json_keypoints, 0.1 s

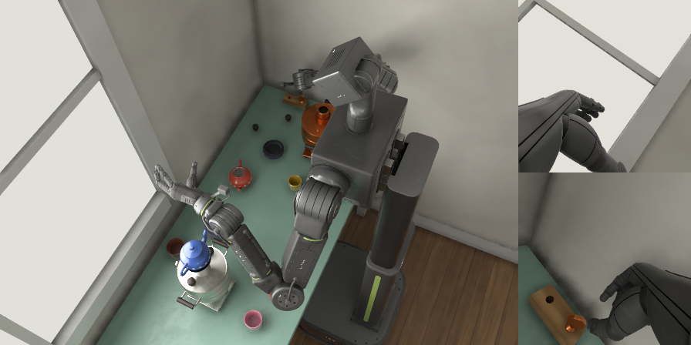R 462 -524 117, 7 -6 -100, 26 -96 8, 15, tips 13 20 105, 13 59 106, 5 36 63, -8 34 56, -17 33 50. L 453 277 640, 68 -73 2, -70 -65 -30, 81, tips 13 10 103, 18 -89 104, 3 -90 105, -11 -90 102, -24 -88 86. Base. Camera -167 788 1748, 31 -44 -84, -89 -45 -9
{"right": {"points": [453.7, -516.0, 236.5, 457.7, -506.7, 115.6, 466.8, -540.8, 118.5], "thumb": [12.6, 19.8, 104.8], "index": [13.1, 59.0, 105.8], "middle": [4.8, 36.5, 62.5], "ring": [-7.9, 34.1, 55.7], "little": [-17.5, 32.8, 49.6]}, "left": {"points": [371.8, 365.0, 637.7, 418.0, 244.1, 624.6, 488.4, 309.6, 654.4], "thumb": [12.6, 10.3, 103.3], "index": [17.7, -89.0, 104.3], "middle": [3.3, -89.5, 105.3], "ring": [-10.6, -90.1, 102.1], "little": [-23.7, -87.9, 85.7]}, "base": [0.0, 0.0, 0.000]}

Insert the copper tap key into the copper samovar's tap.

{"right": {"points": [454.9, -517.2, 207.6, 459.8, -511.4, 87.0, 466.9, -538.9, 89.3], "thumb": [12.6, 24.8, 104.7], "index": [13.1, 52.0, 105.8], "middle": [4.8, 36.5, 62.7], "ring": [-8.0, 34.3, 55.7], "little": [-18.1, 32.8, 48.8]}, "left": {"points": [372.0, 365.1, 637.6, 418.2, 244.2, 624.6, 488.5, 309.7, 654.4]}}
